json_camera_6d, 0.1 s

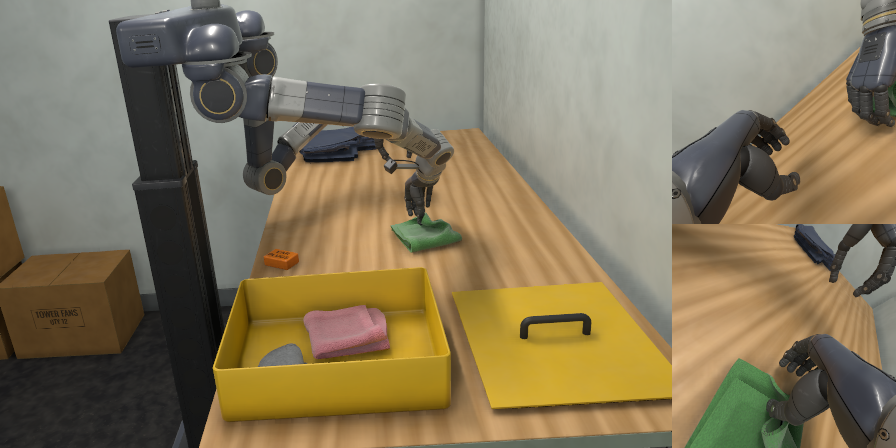R 209 -22 1612, 8 92 38, -19 -36 92, 49, tips 15 15 125, 21 79 126, 4 79 125, -13 80 122, -27 81 110. L 180 -192 1761, 40 87 27, -89 30 35, 40, tips 14 -19 124, 21 -75 125, 4 -74 125, -13 -75 122, -28 -77 109. Base. Camera 639, -8 -92 -38
{"right": {"position": [0.209, -0.022, 1.612], "rotation": [-0.980, 0.139, -0.144, -0.185, -0.357, 0.916], "gripper": 0.049, "thumb": [0.015, 0.015, 0.125], "index": [0.021, 0.079, 0.126], "middle": [0.004, 0.079, 0.125], "ring": [-0.013, 0.080, 0.122], "little": [-0.027, 0.081, 0.110]}, "left": {"position": [0.180, -0.192, 1.761], "rotation": [-0.220, 0.382, -0.897, -0.888, 0.302, 0.347], "gripper": 0.040, "thumb": [0.014, -0.019, 0.124], "index": [0.021, -0.075, 0.125], "middle": [0.004, -0.074, 0.125], "ring": [-0.013, -0.075, 0.122], "little": [-0.028, -0.077, 0.109]}, "base": [0.000, 0.000, 0.000]}

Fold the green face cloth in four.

{"right": {"position": [0.216, -0.024, 1.610], "rotation": [-0.981, 0.140, -0.133, -0.177, -0.383, 0.906], "gripper": 0.050, "thumb": [0.015, 0.015, 0.125], "index": [0.021, 0.080, 0.126], "middle": [0.004, 0.079, 0.125], "ring": [-0.013, 0.080, 0.122], "little": [-0.027, 0.082, 0.109]}, "left": {"position": [0.180, -0.192, 1.761], "rotation": [-0.220, 0.383, -0.897, -0.888, 0.302, 0.347], "gripper": 0.040, "thumb": [0.015, -0.020, 0.124], "index": [0.021, -0.075, 0.125], "middle": [0.004, -0.073, 0.125], "ring": [-0.013, -0.074, 0.122], "little": [-0.027, -0.077, 0.109]}, "base": [0.000, 0.000, 0.000]}
